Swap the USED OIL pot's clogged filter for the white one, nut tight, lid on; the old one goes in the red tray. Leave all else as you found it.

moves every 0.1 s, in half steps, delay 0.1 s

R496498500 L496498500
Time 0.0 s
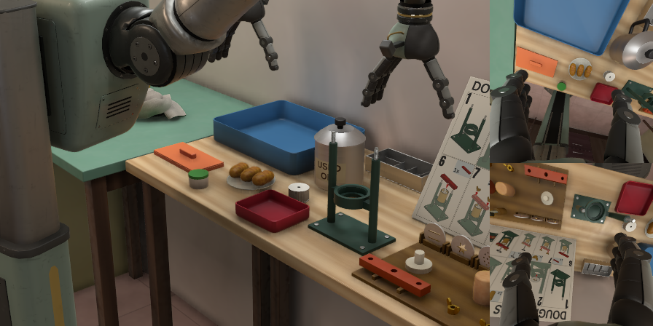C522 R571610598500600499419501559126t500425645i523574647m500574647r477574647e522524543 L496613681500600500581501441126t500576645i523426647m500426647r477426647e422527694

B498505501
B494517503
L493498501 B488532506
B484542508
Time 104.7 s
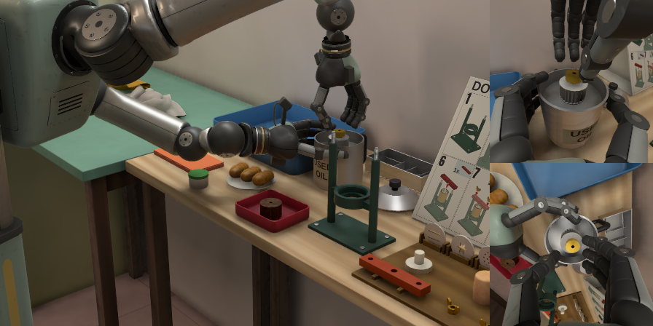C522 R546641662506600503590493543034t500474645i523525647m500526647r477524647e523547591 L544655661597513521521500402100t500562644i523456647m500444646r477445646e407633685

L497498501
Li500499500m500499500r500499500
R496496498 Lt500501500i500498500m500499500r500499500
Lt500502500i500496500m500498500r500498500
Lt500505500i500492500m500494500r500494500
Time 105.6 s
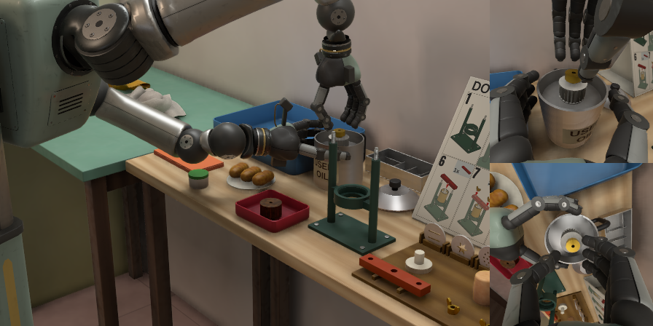C522 R546641662506600503590493543034t500474645i523525647m500526647r477524647e523547591 L544655661597513522523500403123t500571644i523437647m500430646r477431646e407633685

Lt500504501i500489499m500496500r500495500
Lt500504500
hold
Li500499500
hold
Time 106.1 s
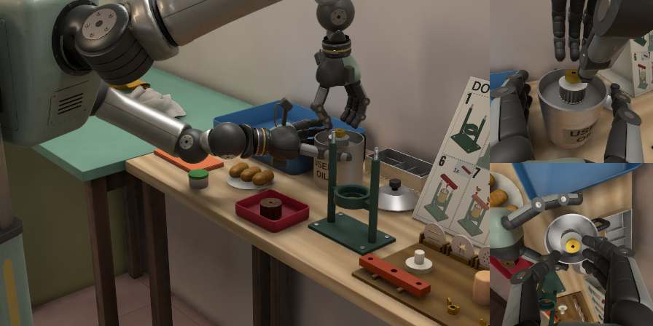C522 R546641662506600503590493543034t500474645i523525647m500526647r477524647e523547591 L544655662597513522522500403126t500576645i523426646m500427646r477426646e407633685

hold
L494496499
hold
Lt500499500
L496498500
hold
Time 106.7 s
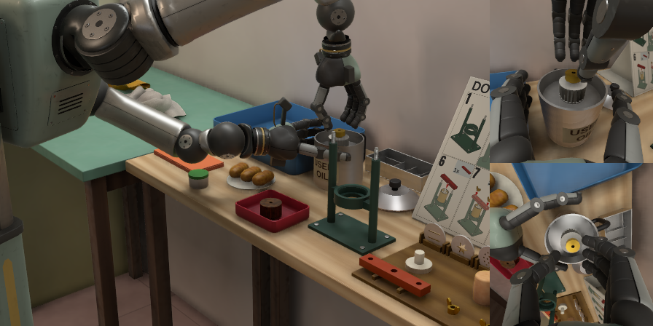C522 R546641662506600503590493543034t500474645i523525647m500526647r477524647e523547591 L543655661597513522522500403126t500575645i523426646m500426646r477426646e407633685

hold
R505498491500494500500t500499500r500501500 L490496501499504497500
R518500480500486500500t500498500i500501500m500501500r500502500 L479492505498510499500
R538502464500472500500 L465488510500516500500
R555502450500460500500 L450484512500524500500e453490577
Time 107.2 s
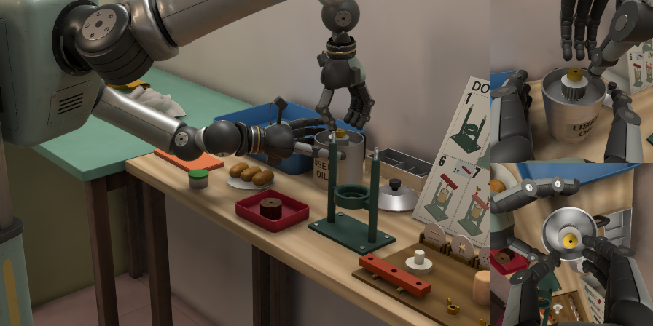C522 R551642658506600503584493553036t500473645i523525647m500526647r477526647e523547588 L539654662598512516516500401126t500575645i523426646m500426646r477426646e402633692

R566504438500452500500i500501500 L438482514500530500500e441482591
R571508432500446500500 L433478518500532500500e435478590
R571518432499446497500 L437478516499532497500e439476578
R568532439499450497500 L443480512499528497500e448474563
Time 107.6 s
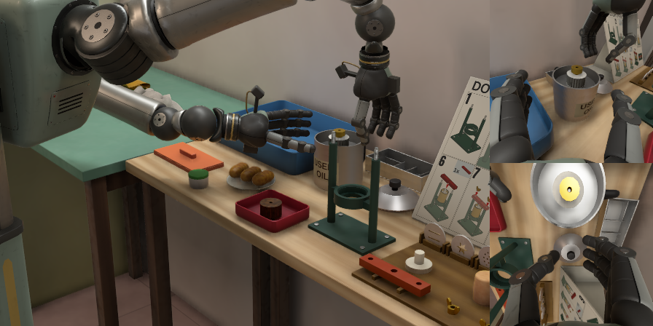C522 R566644644504600505559494581037t500472645i523526647m500526647r477526647e524550580 L526650665599512494494500400126t500575645i523426646m500426646r477426646e389629710

R547552455501464498500 L458486509500520500500
R525564475500480500500 L475490504500514500500
R509554487498490499500 L487496502
R500534496 L495498502
